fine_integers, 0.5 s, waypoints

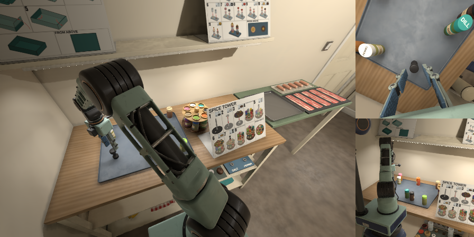R 534 292 980, 0 -1 -100, -71 -71 1, 50. Base. Head -20 43. Camera -2 106 1577, 69 -25 -68, -35 -94 0
53369,29206,98038,28946,-11958,64,4963,0,0,0,-3535,7452

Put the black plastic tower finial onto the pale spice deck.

53320,29900,97109,28984,-12012,59,4963,-8,14,4,-3524,7454
